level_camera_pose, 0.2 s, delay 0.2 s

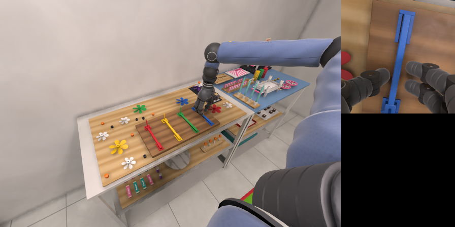R 206 584 688, 0 100 -1, -80 -1 -60, 22, tips 0 -24 177, 15 20 178, -15 21 178. Base. Head -28 41. Camera 659, 0 66 75, 100 0 0
R551646422500600499420499440022t500500500i500500500m500500500 B500500500 E500500

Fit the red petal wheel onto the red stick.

R549637426501600499474499403021t500501500m500501500
